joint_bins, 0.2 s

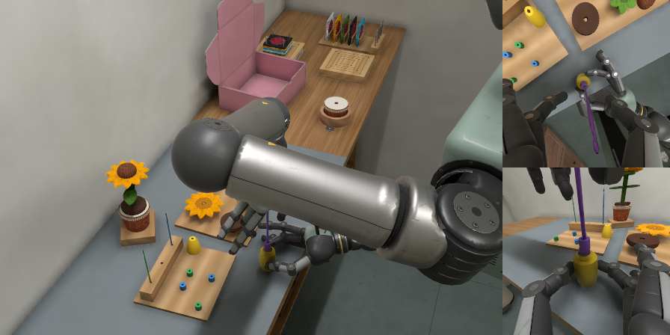R joints -22 -6 -16 103 -26 -8 77, 470 83 36, 74 65 -17, 66 -75 0, 29, tips 0 -24 144, 23 78 145, 0 22 146, -23 78 145. L joints 110 27 -119 116 -59 4 -115, 475 89 144, 7 -11 -99, -36 -93 8, 57, tips 0 38 145, 23 -103 129, 0 -37 147, -23 -102 129. Torso joints 738. Base. Camera -27 843 1061, 45 -62 -64, -82 -57 -2

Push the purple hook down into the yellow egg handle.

128 128 128 128 128 128 128 28 128 128 128 128 128 128 128 128 128 128 128 128 122 128 127 114 130 145 118 125 128 128 128 128 128 128 128 128 128 128 128 128 128 128 128 128
